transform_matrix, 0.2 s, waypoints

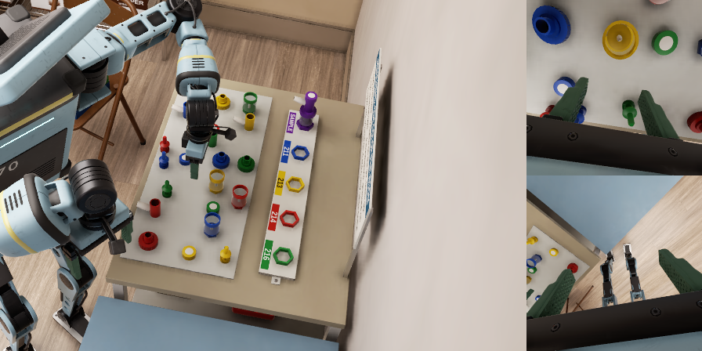R 495 -62 426, 0 0 -100, 0 -100 0, 110. L 260 430 104, 0 0 -100, 54 -84 0, 66. Base. Camera 1117 -453 1534, -38 53 -76, 73 68 11
right matrix: 1.000 0.000 0.000 0.495 0.000 -1.000 0.001 -0.062 0.000 -0.001 -1.000 0.426; gripper: 0.110
left matrix: 0.841 0.541 -0.001 0.260 0.541 -0.841 0.004 0.430 0.001 -0.004 -1.000 0.104; gripper: 0.066
base: 0.000 0.000 0.000

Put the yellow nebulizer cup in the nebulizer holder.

left matrix: 0.841 0.541 0.004 0.263 0.541 -0.841 0.000 0.438 0.003 0.002 -1.000 0.102
